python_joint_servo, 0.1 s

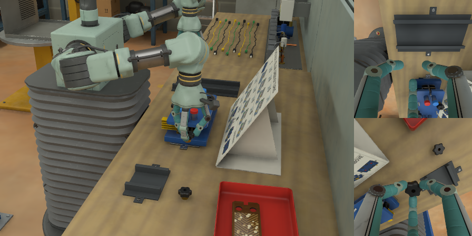R joints 123 58 -111 85 -116 121 -44, 495 -426 139, 0 0 -100, -89 -45 0, 29, tips 0 -21 146, 20 12 146, -21 12 146. L joints 107 39 -72 120 -114 136 67, 369 163 175, 0 0 -100, 86 51 0, 43, tips 0 29 147, 26 -15 146, -25 -15 146. Torso joints 248. Base. Camera 687 -1395 692, -20 87 -46, 97 23 1
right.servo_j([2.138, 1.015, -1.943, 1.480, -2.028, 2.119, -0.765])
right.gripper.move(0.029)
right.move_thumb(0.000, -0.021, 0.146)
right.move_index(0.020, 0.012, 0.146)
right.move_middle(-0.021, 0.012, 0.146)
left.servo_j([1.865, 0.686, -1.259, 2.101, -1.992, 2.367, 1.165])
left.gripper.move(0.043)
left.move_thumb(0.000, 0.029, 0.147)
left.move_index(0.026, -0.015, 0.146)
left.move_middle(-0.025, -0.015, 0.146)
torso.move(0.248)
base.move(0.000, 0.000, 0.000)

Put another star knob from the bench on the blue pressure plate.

right.servo_j([2.195, 0.971, -1.938, 1.623, -1.953, 2.111, -1.147])
right.gripper.move(0.014)
right.move_thumb(0.000, -0.010, 0.142)
right.move_index(0.006, 0.003, 0.140)
right.move_middle(-0.008, 0.004, 0.140)
left.gripper.move(0.044)
left.move_thumb(0.000, 0.030, 0.147)
left.move_middle(-0.026, -0.015, 0.146)
